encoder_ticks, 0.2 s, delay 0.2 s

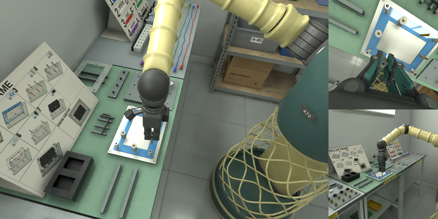R joints 113 40 63 109 104 74 -95, 707 -140 945, 0 0 -100, -39 -92 0, 14. Torso joints 605. Base. Camera 843 234 1568, -26 -57 -77, -94 34 6
3336,2506,2764,3284,3227,2891,968,14,605,0,0,2048

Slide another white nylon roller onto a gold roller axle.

3331,2506,2761,3284,3221,2886,969,9,605,0,0,2048
